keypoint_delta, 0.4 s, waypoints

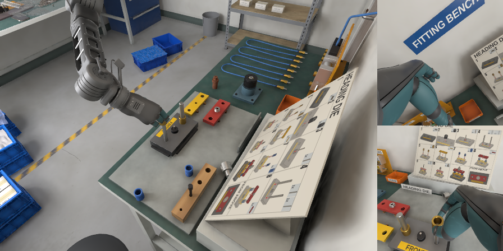R -103 498 495, 28 87 42, 82 1 -57, 10, tips 15 30 124, 15 65 125, 6 45 63, -10 42 56. L 320 161 683, 0 100 0, -83 0 56, 96, tips 15 12 123, 21 -106 124, 4 -106 125, -13 -107 122. Camera 658, -2 74 67, 100 3 0

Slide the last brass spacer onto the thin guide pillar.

R500533501508500494492500505t502518494i503482494m500500500r500500500 L500500500
